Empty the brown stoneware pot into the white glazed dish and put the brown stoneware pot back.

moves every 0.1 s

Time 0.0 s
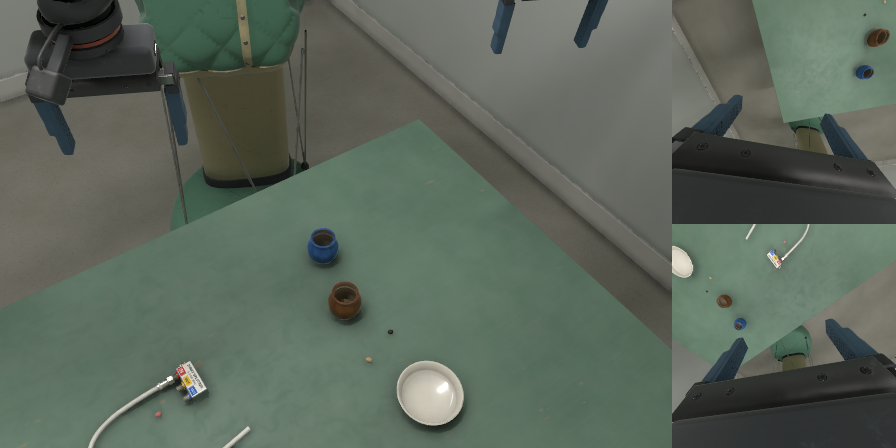C551 R445611364500600500401500485110e328574408 L572616422500600500401500484110e628588532

R499499501 L499498501500500500473
L495502498499502501500
L490508493497506502500e501508488
L485515488495510503500e502511487
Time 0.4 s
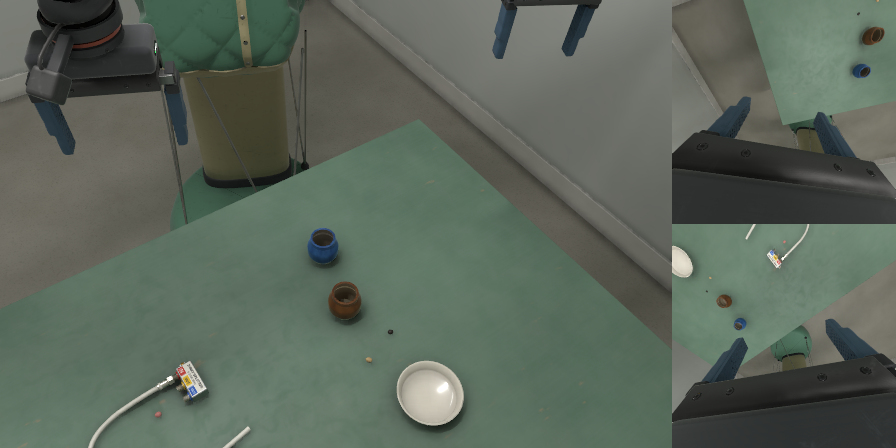C551 R445611364500600500401500485110e328574408 L569619419498600498401498490083e628589530

L482520484493512505500
L479522481492514506500
L477523479492515506500
L476524478491516507500
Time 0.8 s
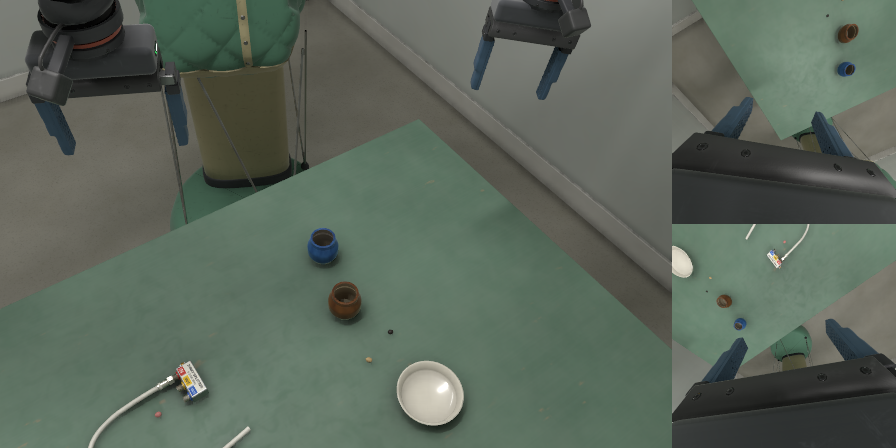C551 R445611364500600500401500484110e328574408 L561629411489599488401490511083e629593527

L476523478491516507500
L476524478491516507500e498503484
L476524478491516506500e497501482
L476524477491516506500e497503479
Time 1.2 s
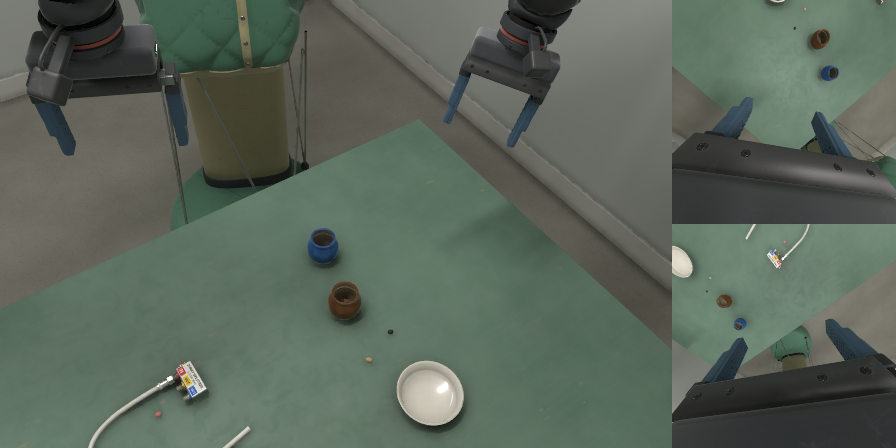C551 R445611364500600500401500484110e328574408 L552639401476595481408484535083e629595522

L476523477491516507500e498506479
L476524478491516507500e497505478
L476524478491516507500e497507477
L476523479491516507500e495506474
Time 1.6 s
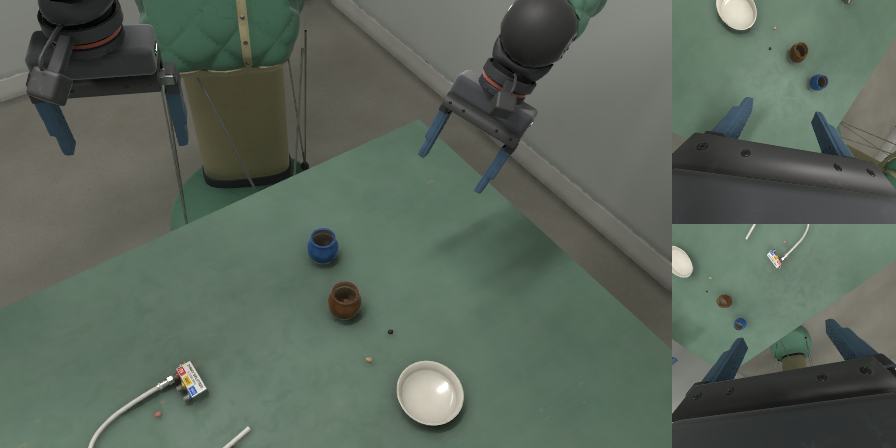C551 R445611364500600500401500484110e328574408 L543650391462590476420482557083e628597514

L476524479491516507500
L475523479491515507500
L476523480491515506500
L476524481491516506500
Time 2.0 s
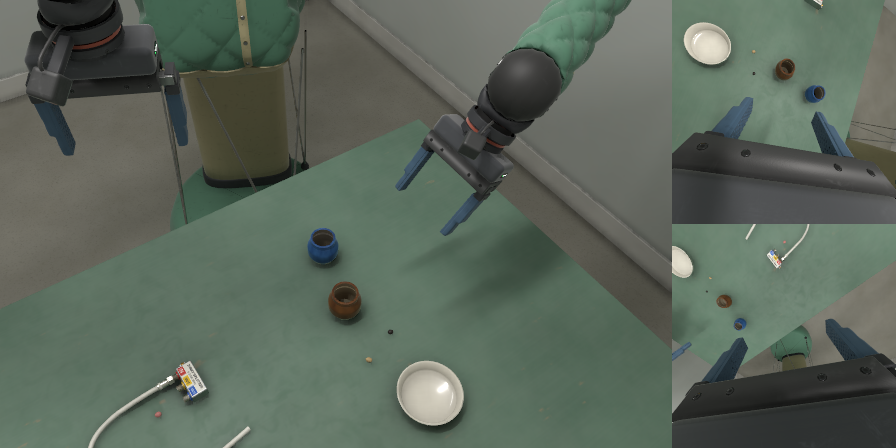C551 R445611364500600500401500484110e328574408 L533660382449583476437484576083e627601505

L476524481491516507500e491514467
L476525481491516507500e492516469
L476524482491515507500e491520468
L476525484491515507500e491524469
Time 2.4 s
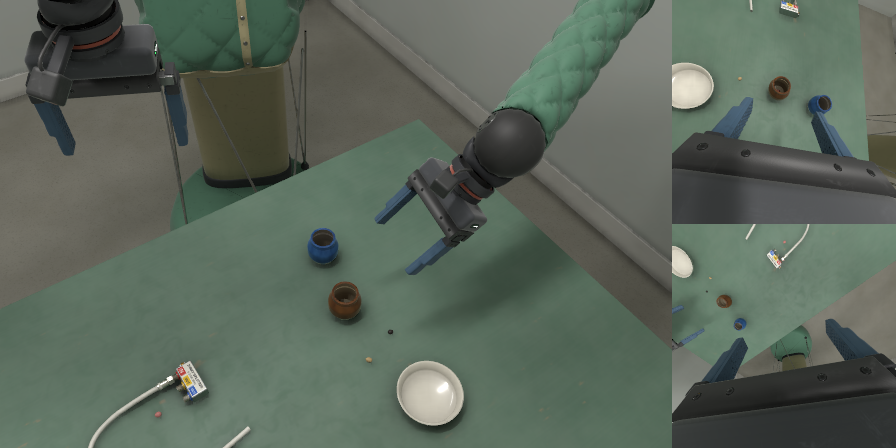C551 R445611364500600500401500484110e328574408 L524671374436574479457489590083e624607494

L476526485491516507500e489526467
L477526488492515506500
L479523491492513505500
L483519495493511504500
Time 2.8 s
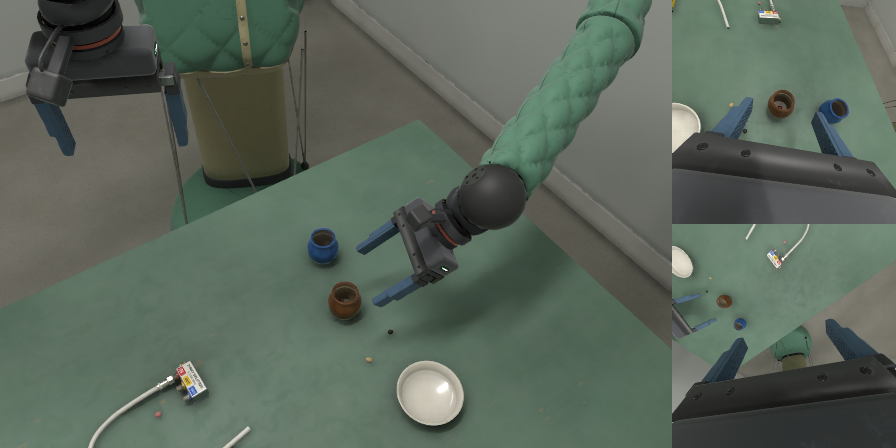C551 R445611364500600500401500484110e328574408 L515683369427567486478497598083e621617483

L487514498495508504500
R498498502 L491508499497505503500
hold
L498499501
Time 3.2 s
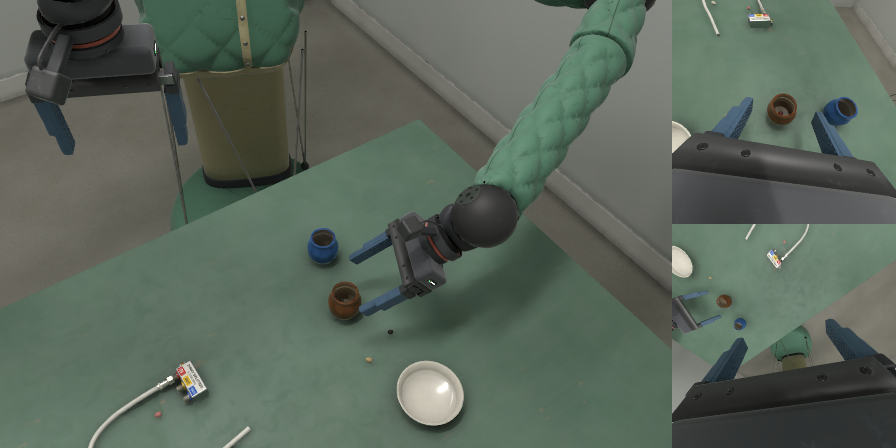C551 R445611364500600500401500484110e328574408 L512686368424564488484500599083e619623480

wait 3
L499498501
L498497501
hold
L499497501
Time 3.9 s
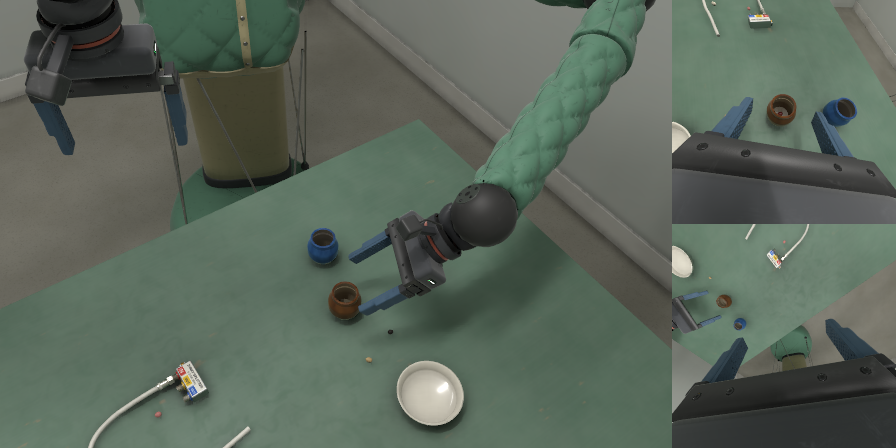C551 R445611364500600500401500484110e328574408 L512686368424564488484500599083e619622480

hold
hold
L495506501
L490515501e493506487
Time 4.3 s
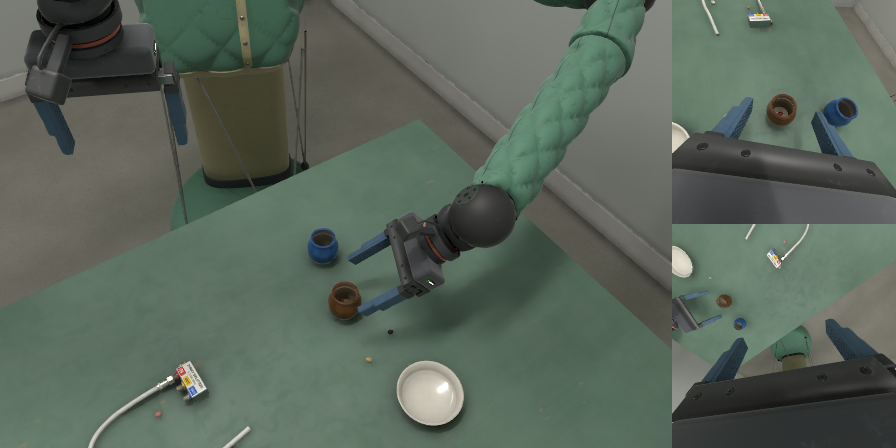C551 R445611364500600500401500484110e328574408 L511688368424564488484500599083e619623480

L486522500
L485523499500500499500
L487520499
L489515500
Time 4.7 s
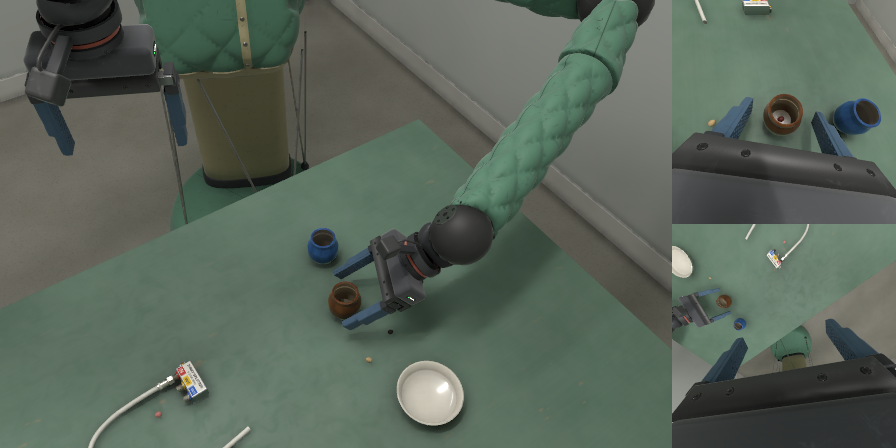C551 R445611364500600500401500484110e328574408 L506697367424564488484500599083e617626475

L492510500500500500500
L494506500e493503488
Le494502491
hold
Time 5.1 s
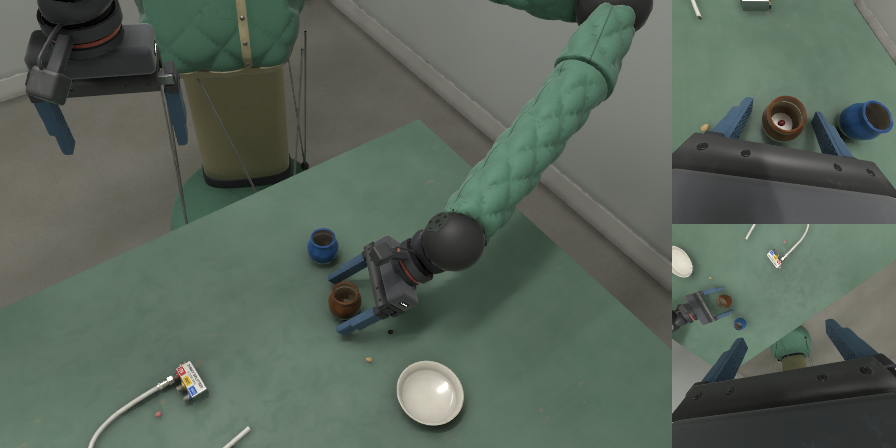C551 R445611364500600500401500484110e328574408 L504699367424564488484500599083e616626473

hold
L499499501500500500460
L499499501500500500460
L499498501500500500460
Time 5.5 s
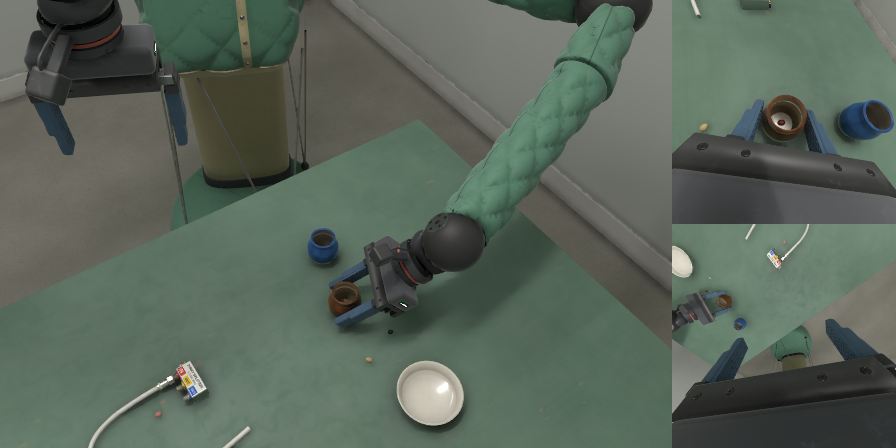C551 R445611364500600500401500484110e328574408 L504700367424564488484500599052e616627473

L499498501500500500460
L499498501500500499490
L499498501500500499490
L499498501500500500490
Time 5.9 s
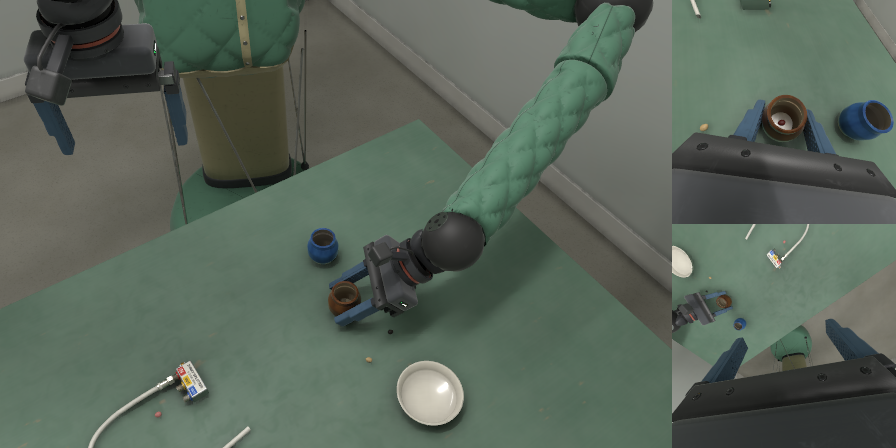C551 R445611364500600500401500484110e328574408 L504700367425565488484500599052e616626473

hold
hold
hold
hold
L499489501
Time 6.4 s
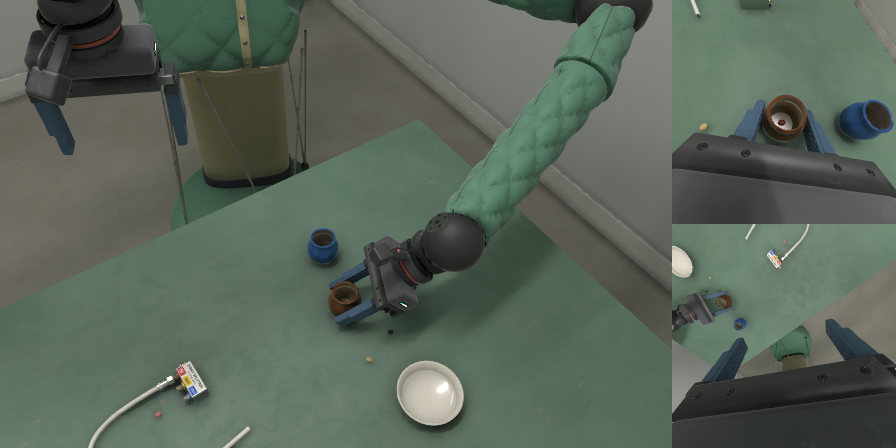C551 R445611364500600500401500484110e328574408 L504700367424564488484499599052e616627473

L499479501499501499500
Re505505496 L500471499496502495500e497484496
L502468498493504491500e496476495
L504466495490505487500e494471493
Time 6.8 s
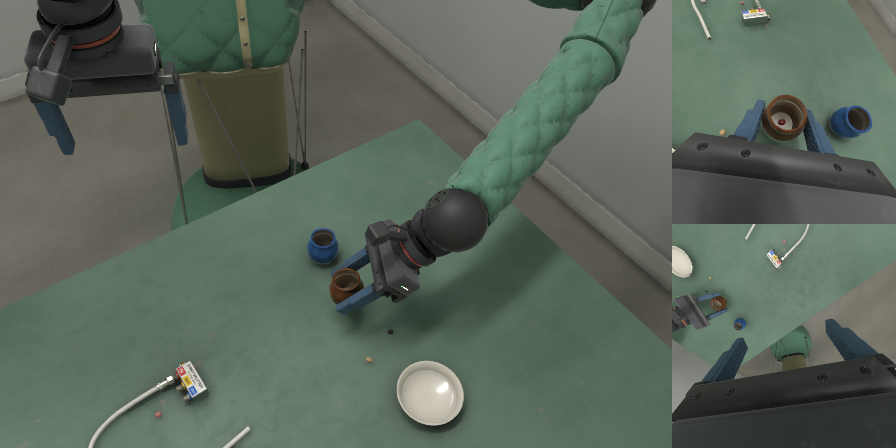C551 R445611364500600500401500484110e328574408 L505688366430570486489508599052e616620473

L507468491489506485500e492472491
L510472487489506485500e490473489
L514477483489506485500
L517481478489506484500
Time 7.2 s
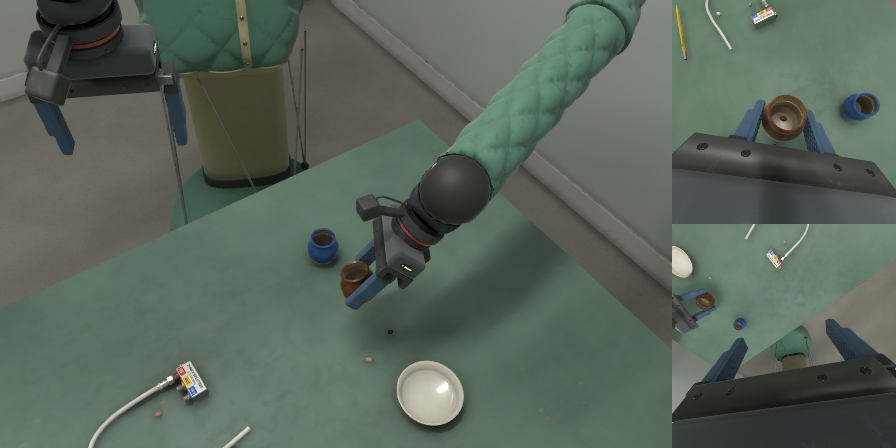C551 R445611364500600500401500484110e328574408 L510678360445581480501524597052e614608472

L519486475488506484500
L519490474488506484500e487485485
L520495473488506484500e487489484
L520499473488506485500e487491484
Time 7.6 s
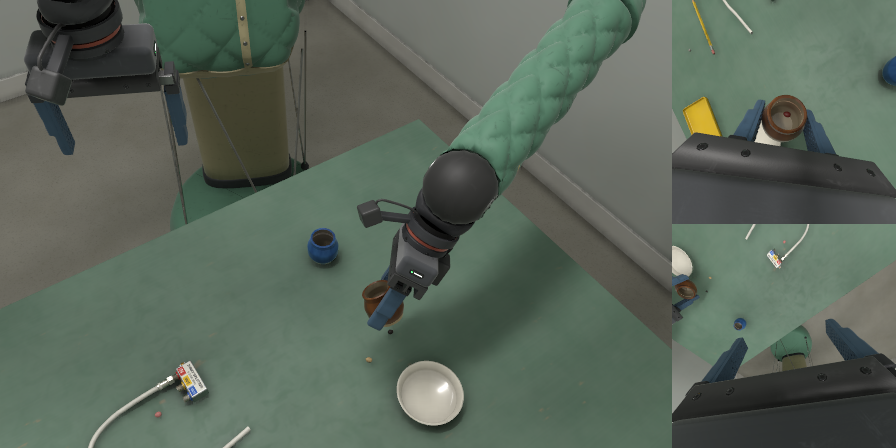C551 R445611364500600500401500484110e328574408 L519675349462588471516538591052e610601469

L520502473488506485500
L520504473488506484500
L520506475488506484500
L519508474488506485500e487499483
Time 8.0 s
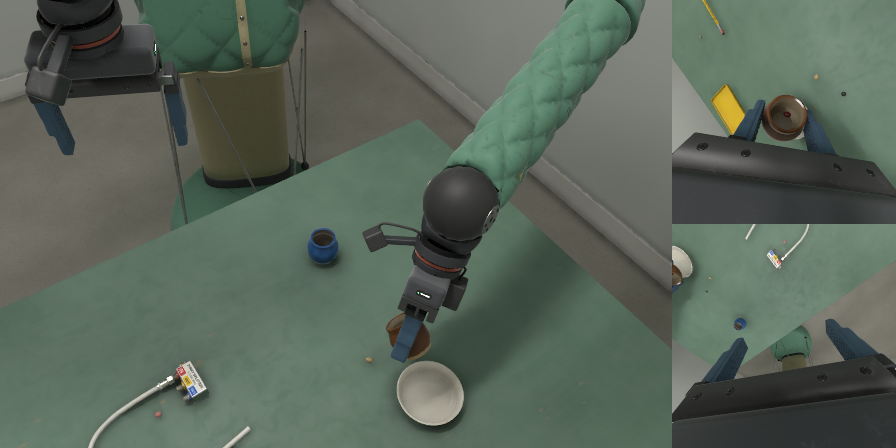C551 R445611364500600500401500484110e328574408 L528678337478588459534547582052e607598465

L518510475489506485500e487500483
L517510477489506486500e487501483
L515511481490505487500
L511508486492503490500
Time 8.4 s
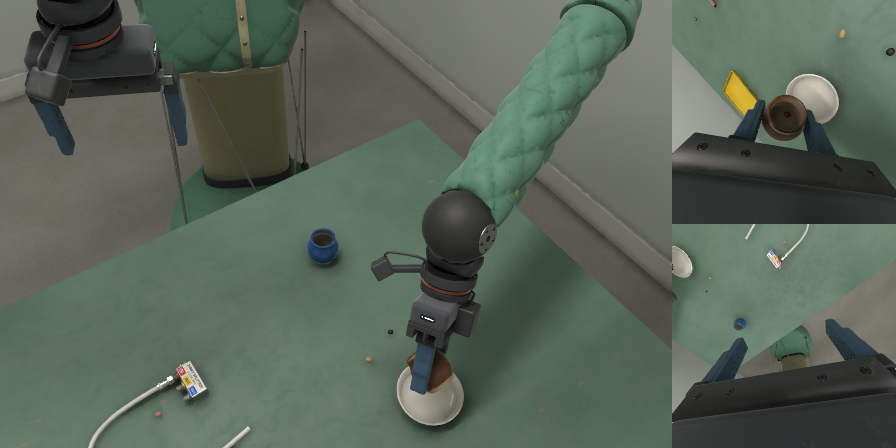C551 R445611364500600500401500484110e328574408 L535683328491585448549549572052e604596461

L507506490494503493500
L503502495497502496500
hold
hold
hold
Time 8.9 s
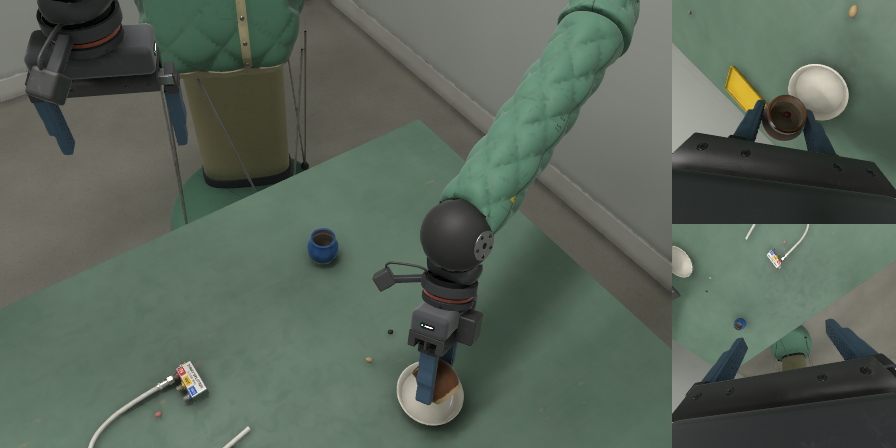C551 R445611364500600500401500484110e328574408 L537684326494583445553549569052e603597460

hold
L500502500497501497500
L502505499494502493500
L503507498492504489500
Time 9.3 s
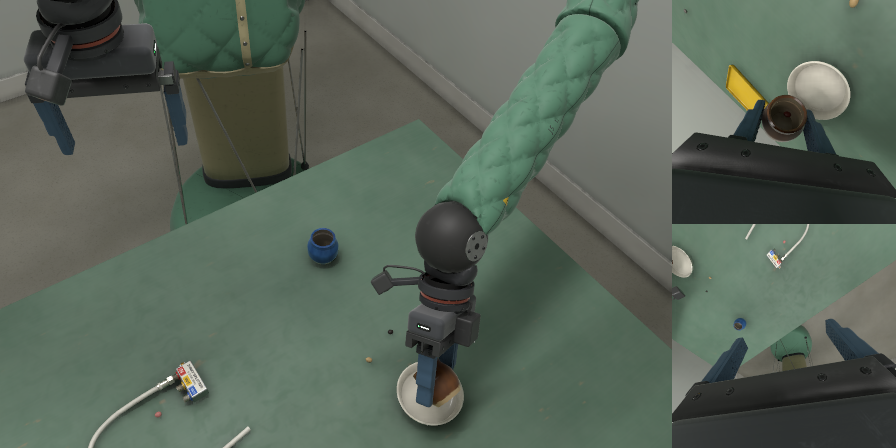C551 R445611364500600500401500484110e328574408 L538686325498580441558549565052e603597459

L503507497491505487500
L503507497490506486500e499519493
L504505497489506486500e502525495
L504504498488506486500
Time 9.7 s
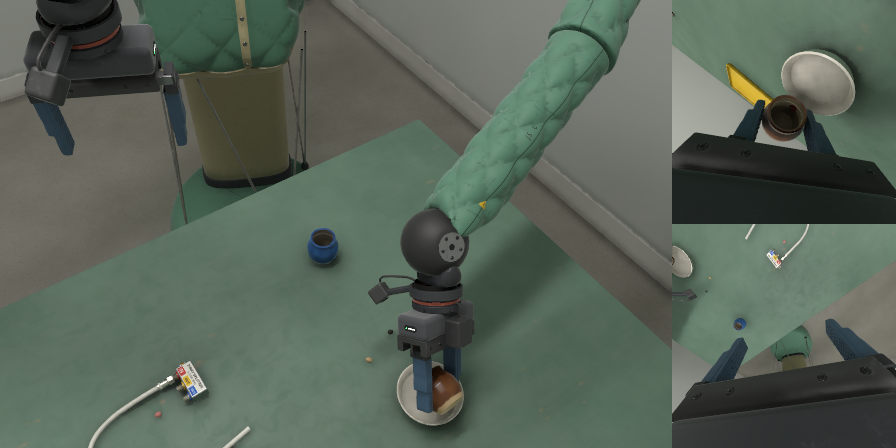C551 R445611364500600500401500484110e328574408 L540689324508571430572544553052e604602459

L502502498488506485500
L501501499488506485500
L500499499489506485500
L500498500489505486500
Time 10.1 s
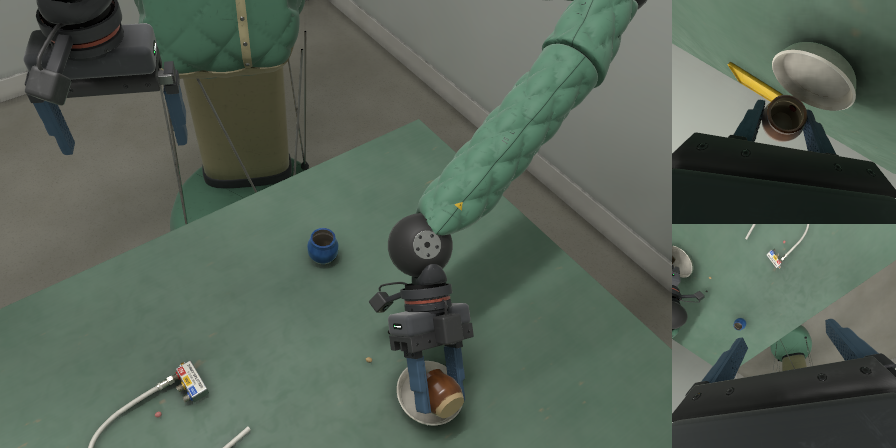C551 R445611364500600500401500484110e328574408 L540690323515556419585534540052e604607459

L500497500490505487500
L499496500490505488500
L499496500491505488500
L499497501491505488500
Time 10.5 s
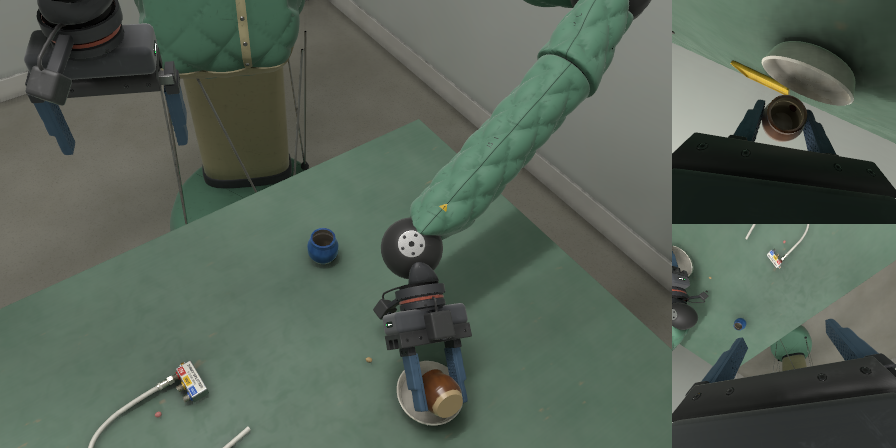C551 R445611364500600500401500484110e328574408 L540690322518542411593522529052e605611459

L500496500491504489500
L499497500491504489500e496510493
L498497501491505489500
L498497501491505489500
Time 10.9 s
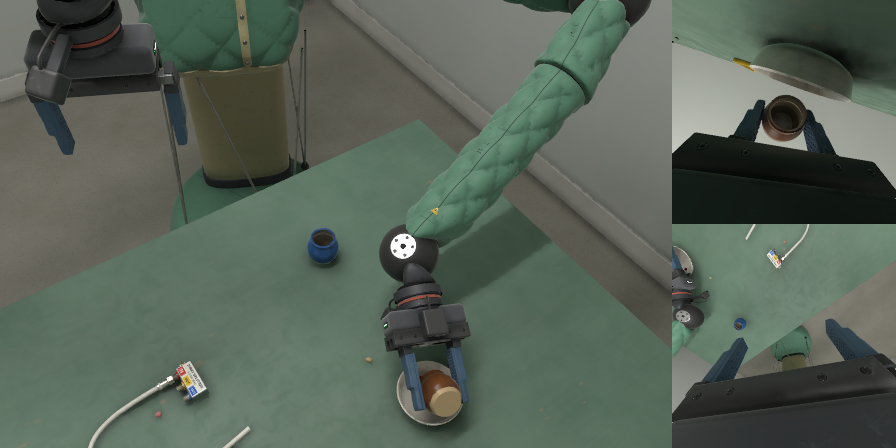C551 R445611364500600500401500484110e328573408 L540689322517528405597510521052e605614458

L499497501492504490500
L499497500493503491500
L499497501495503493500e497513495
hold
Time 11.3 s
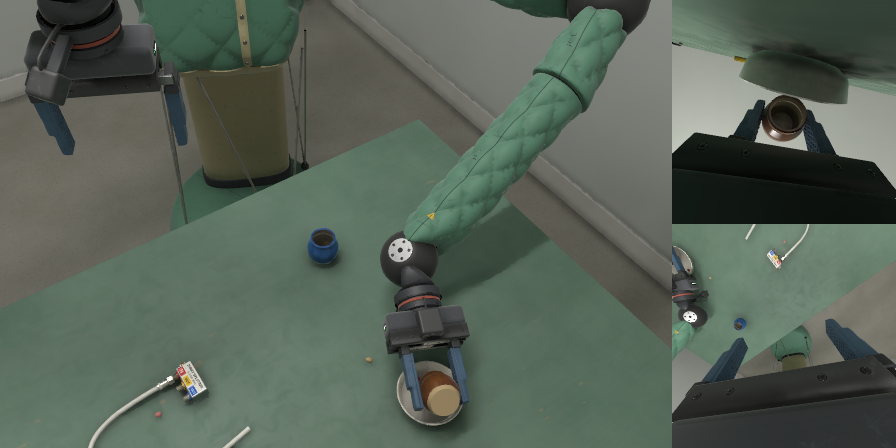C551 R445611364500600500401500484110e328573408 L540689322516518403599500516052e606617459

hold
hold
hold
hold
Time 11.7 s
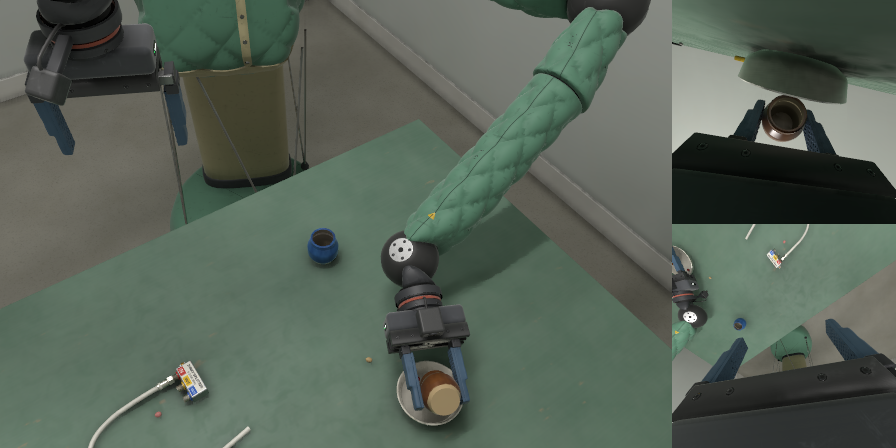C551 R445611364500600500401500484110e328573408 L540689322515518403599500516052e606617459

L498495502502499503500
L498491503505497507500
L496487505508496510500
L495485507509495512500
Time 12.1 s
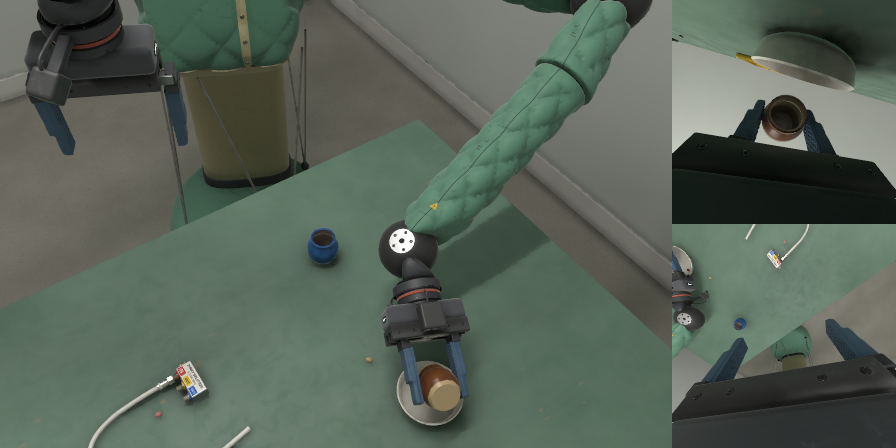C551 R445611364500600500401500484110e328573408 L539686323517527405597510520052e606615460

L493485509510494513500
L493487511511494514500
L491487512511494515500
L491488512511494515500
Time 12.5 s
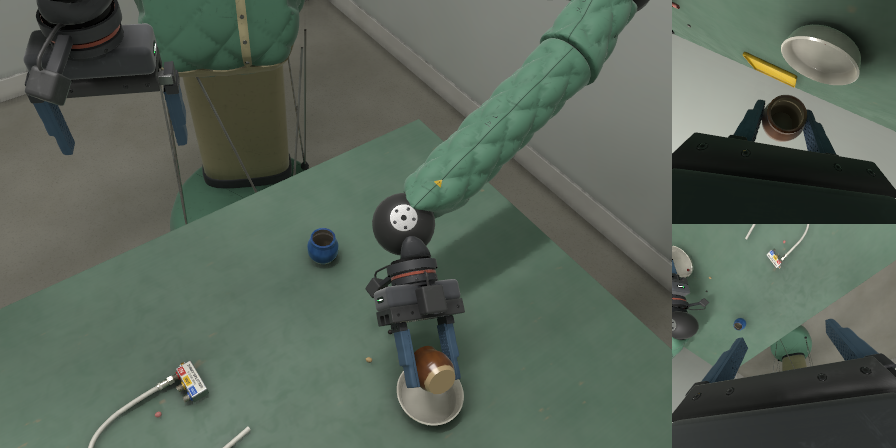C551 R445611364500600500401500484110e328573408 L536681328517544412591526531052e607609462

L490490513512494514500
L489491514512494514500
L489491515511494515500
L489493516511494515500
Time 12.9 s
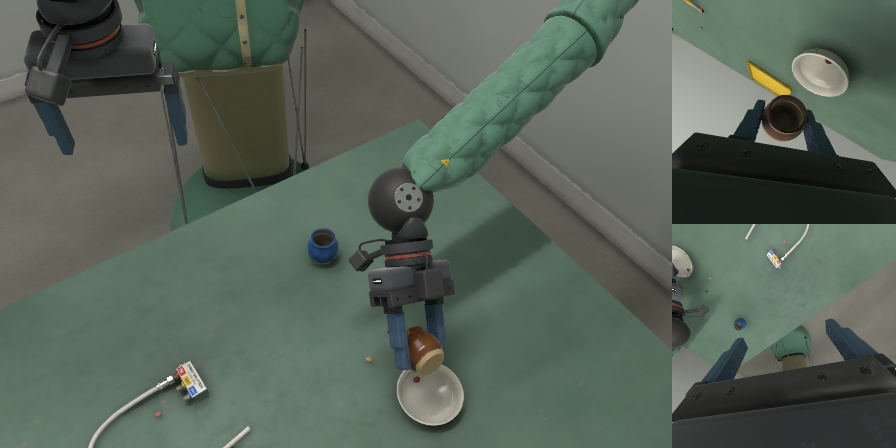C551 R445611364500600500401500484110e328573408 L532678333513561422581539544052e608604463

L488494515511494514500
L487494515511494514500e495492497
L487497516511494514500
L487497517512494515500
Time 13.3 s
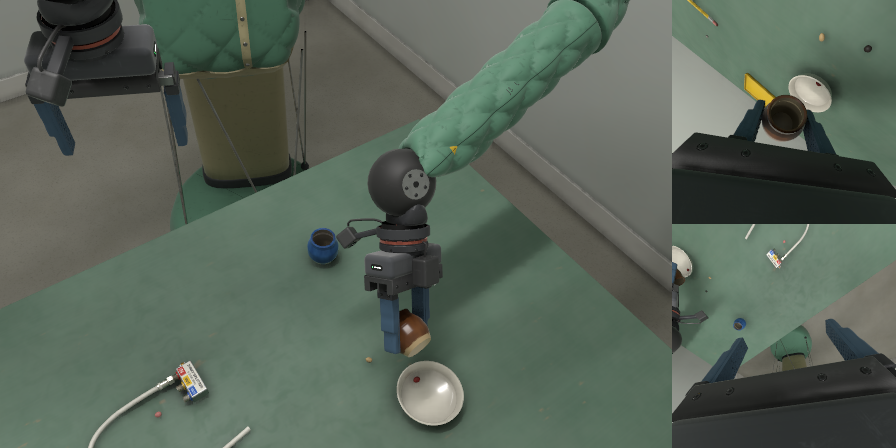C551 R445611364500600500401500484110e328574408 L527677339506574433567547558052e608601465

L487497517512494515500
L487498516511495515500
L487500517511495515500
L487501517511494514500
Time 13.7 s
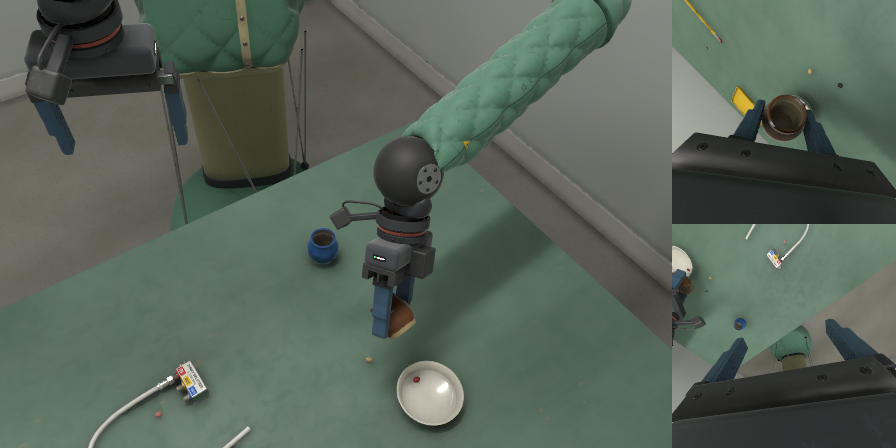C551 R445611364500600500401500484110e328574408 L522677346493584446551550570052e609601467

L487501517511494514500
L487502516511494515500
L487502516511494515500e501510498
L487504516511494515500e500510497
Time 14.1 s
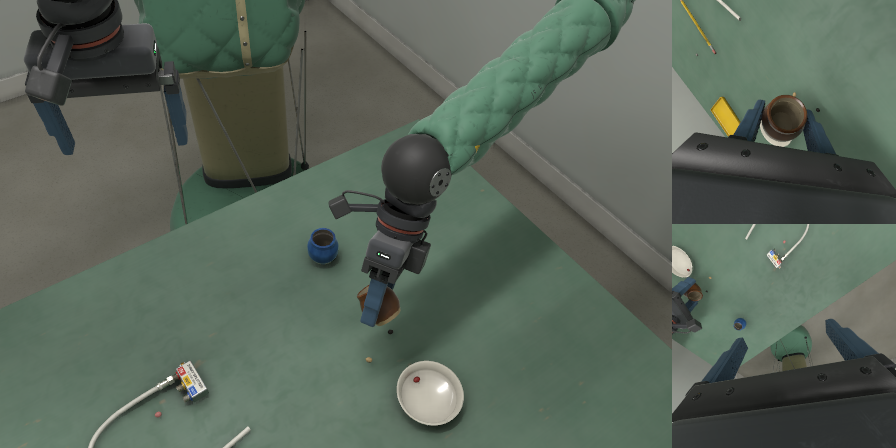C551 R445611364500600500401500484110e328574408 L517678352479588458534547581052e611604469

L487505516511494515500
L487506515511494515500
L488506514511495515500
L488508514511495515500
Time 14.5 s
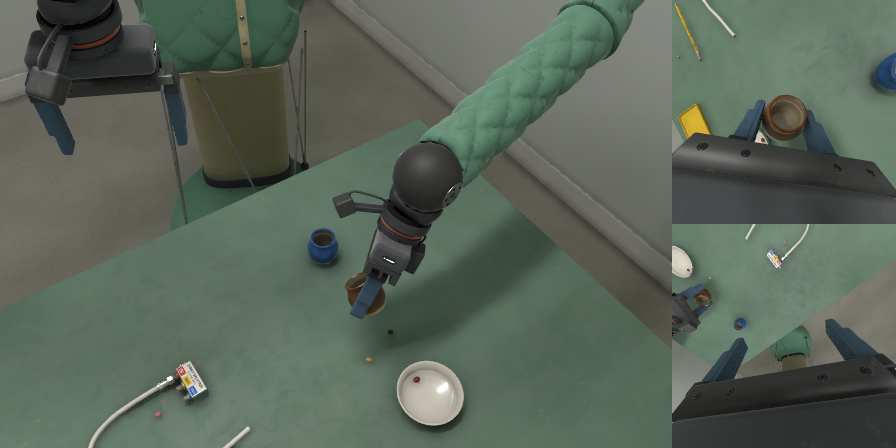C551 R445611364500600500401500484110e328574408 L512682358462587469517539590052e613609470

L488508514511494515500
L489509513511494514500
L490510512511494514500e500520497
L490512511512494515500e501520499
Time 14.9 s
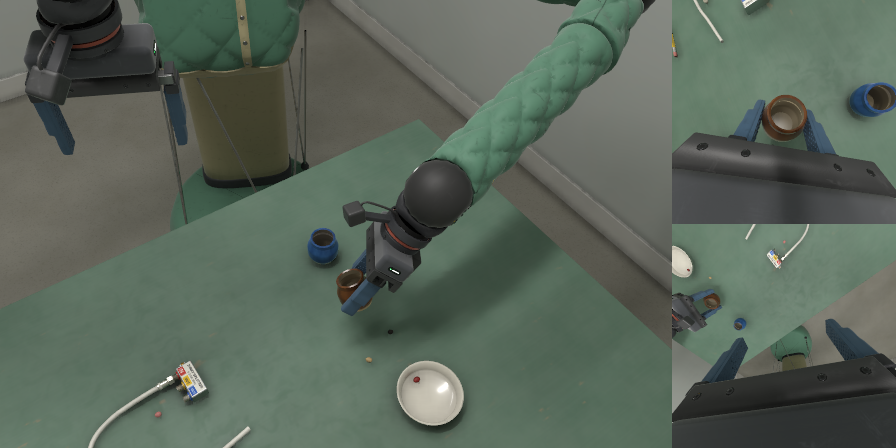C551 R445611364500600500401500484110e328574408 L508687363447582479502526597052e615616472

L491512509511494515500
R499499501 L493514509511494515500
L494512507510495514500
L494514506510495514500
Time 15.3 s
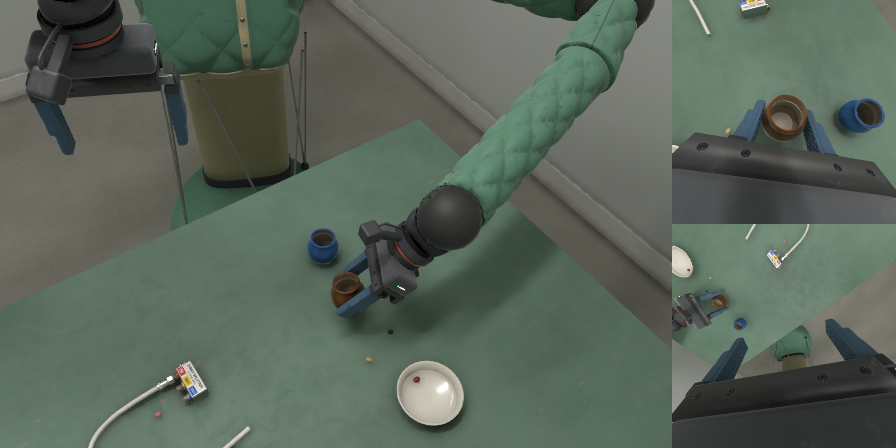C551 R445611364500600500401500484110e328574408 L505693366432572486490510599052e616625474

L495515505508495512500
L497516504506496508500
L497512502504498505500e497514496
L498508501e495508493
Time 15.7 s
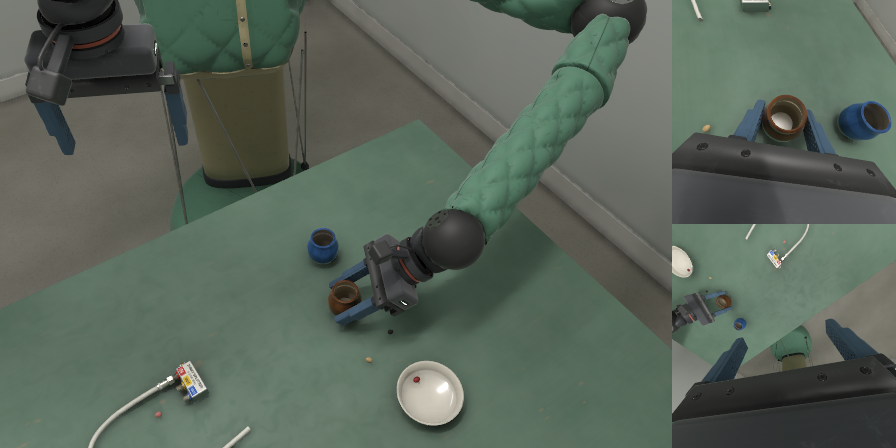C551 R445611364500600500401500484110e328574408 L504699367424564488484500599052e617633475

L499503501
hold
hold
L499499501
L499499501500500500531
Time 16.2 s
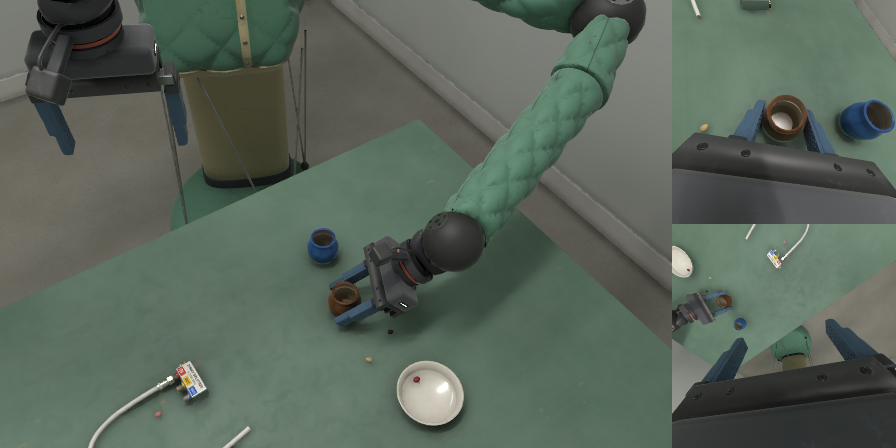C551 R445611364500600500401500484110e328574408 L504700367424564488484500599052e616634474

hold
hold
hold
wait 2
L500497501
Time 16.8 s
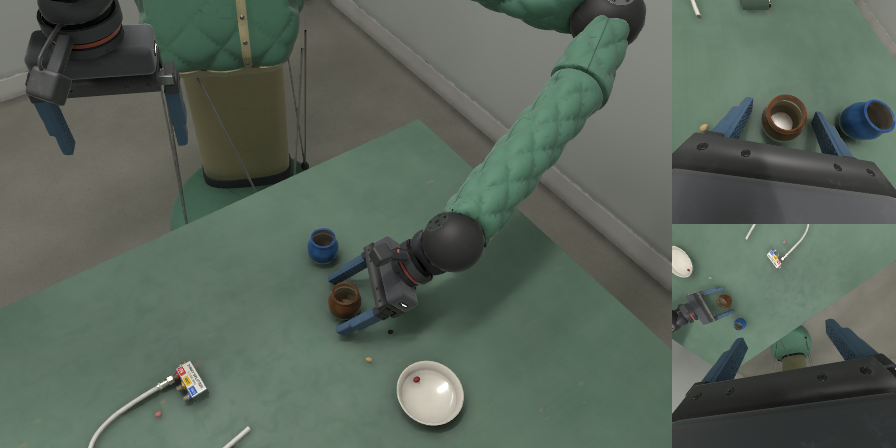C551 R445611364500600500401500484110e328574408 L504700367424564488484500599083e616634474

L505490501
L510481502
L516473503
L520468504e506491510
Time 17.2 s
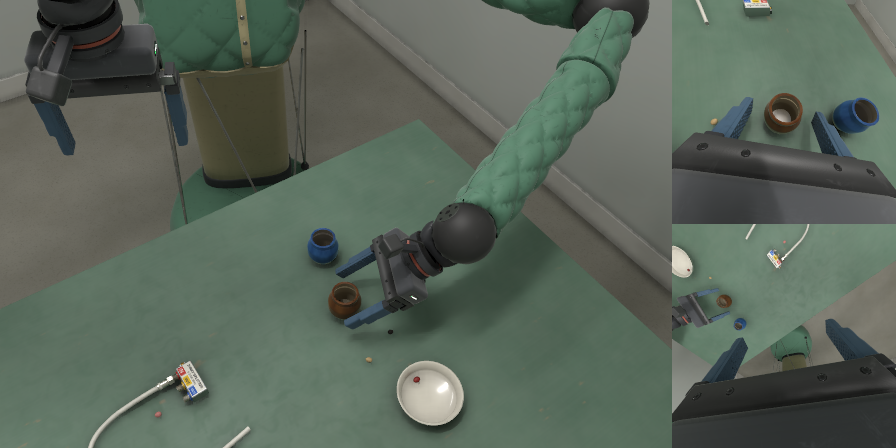C551 R445611364500600500401500484110e328574408 L508694367424564488484500599083e618632478

L524465505e507488512
L524463505e506488511
L522467504
L520469503
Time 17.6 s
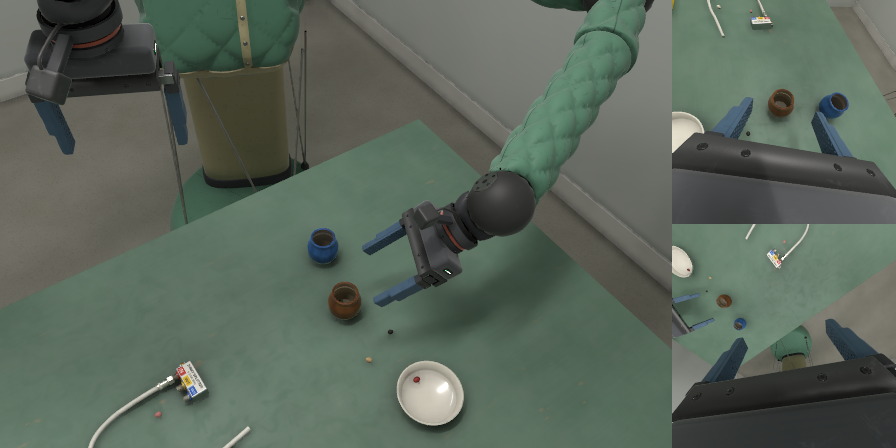C551 R445611364500600500401500484110e328574408 L518680369424564488484500599083e622626485

L517476503
L511482502
L505490502
hold
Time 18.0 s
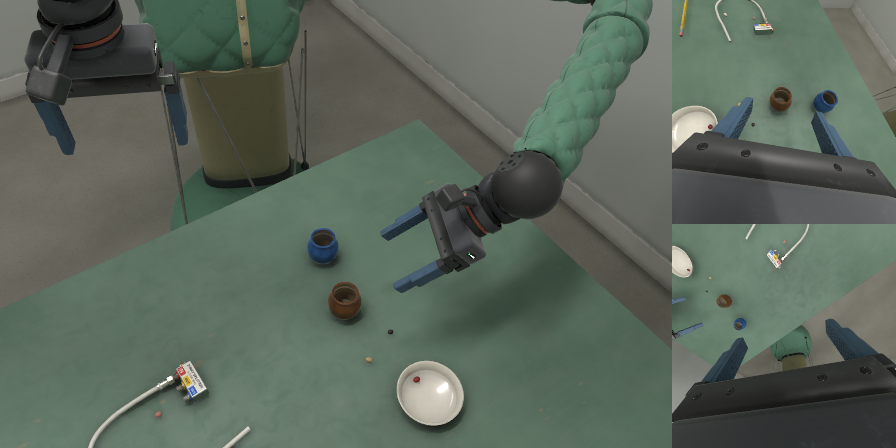C551 R445611364500600500401500484110e328574408 L524673370424564488484500599083e624625489

hold
hold
hold
hold
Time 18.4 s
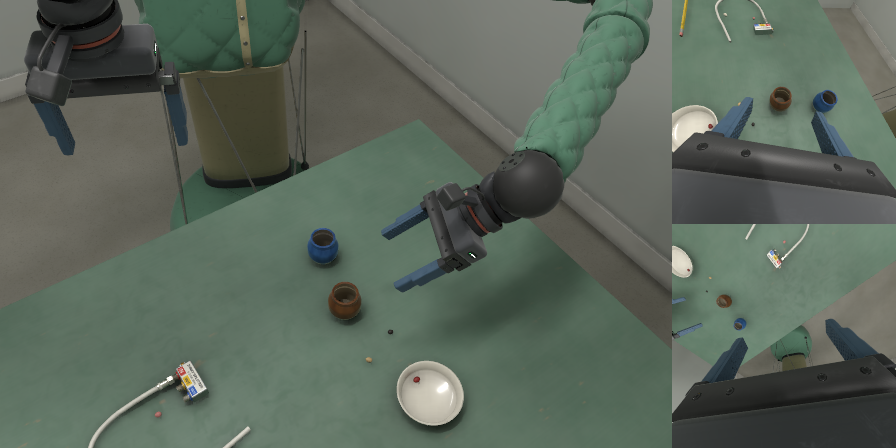C551 R445611364500600500401500484110e328574408 L524672370424564488484500599083e624625489

hold
hold
hold
hold
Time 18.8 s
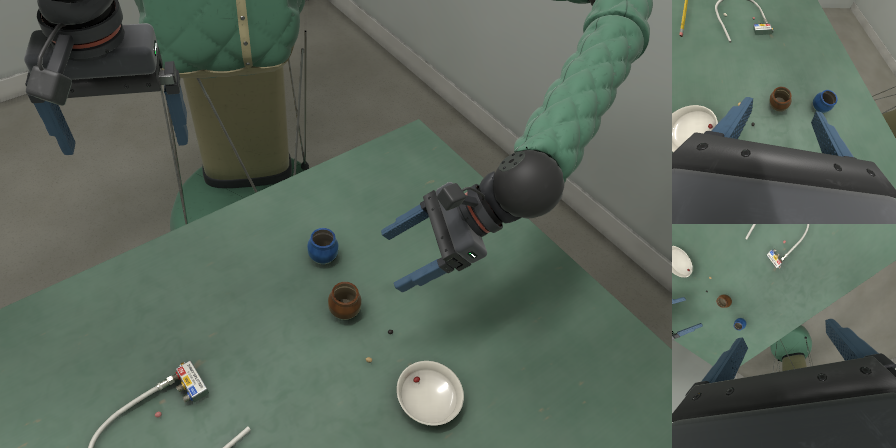C551 R445611364500600500401500484110e328574408 L524672370424564488484500599083e624625489

done
